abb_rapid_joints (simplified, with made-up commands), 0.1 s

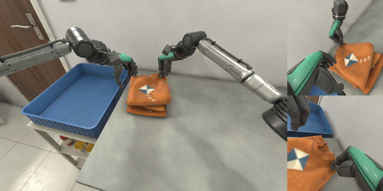R joints 84 23 -60 64 68 -65 1, 705 -73 886, -4 6 -100, 83 56 0, 0, tips 13 52 122, 22 47 125, 2 52 128, -13 46 122, -27 49 109. L joints 98 49 -83 102 75 -52 22, 603 83 935, 8 -10 -99, -80 59 -12, 63, tips 15 -8 124, 21 -85 126, 4 -86 125, -12 -86 122, -27 -88 109. Torso joints 188. Base. Head 2 32. Camera 191 3 1237, 72 3 -69, 3 -100 -1
T_ROB_R: MoveAbsJ [83.6,22.9,-59.9,63.6,68.2,-64.6,0.6], v10, fine, tool0;
T_ROB_R: g_MoveTo 0.0;
T_ROB_R: Set_thumb [13.2,51.8,121.7];
T_ROB_R: Set_index [21.7,47.0,124.5];
T_ROB_R: Set_middle [1.7,51.6,127.6];
T_ROB_R: Set_ring [-12.9,46.5,122.0];
T_ROB_R: Set_little [-27.2,48.8,108.8];
T_ROB_L: MoveAbsJ [97.8,48.7,-82.6,102.4,75.3,-52.2,21.5], v10, fine, tool0;
T_ROB_L: g_MoveTo 62.9;
T_ROB_L: Set_thumb [14.7,-7.8,124.1];
T_ROB_L: Set_index [20.7,-85.5,125.6];
T_ROB_L: Set_middle [4.0,-85.9,125.0];
T_ROB_L: Set_ring [-12.5,-85.8,122.1];
T_ROB_L: Set_little [-27.2,-88.3,109.1];
Set_torso [187.8];
Set_base [0.0,0.0,0.0];
Set_head [1.8,31.6];

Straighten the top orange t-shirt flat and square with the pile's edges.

T_ROB_R: Set_thumb [21.0,86.5,97.1];
T_ROB_R: Set_index [18.2,23.3,111.3];
T_ROB_R: Set_middle [5.6,34.6,117.5];
T_ROB_R: Set_ring [-12.9,46.4,122.0];
T_ROB_R: Set_little [-27.0,48.7,108.7];
T_ROB_L: MoveAbsJ [95.0,51.5,-81.4,103.0,76.1,-45.0,14.0], v150, fine, tool0;
T_ROB_L: g_MoveTo 63.1;
T_ROB_L: Set_thumb [14.8,-7.9,124.1];
T_ROB_L: Set_index [21.4,-86.3,125.7];
T_ROB_L: Set_middle [4.0,-86.0,124.9];
T_ROB_L: Set_ring [-12.5,-85.9,122.1];
T_ROB_L: Set_little [-27.1,-88.3,109.1];
Set_base [0.0,-0.1,0.0];
Set_head [2.0,31.7];
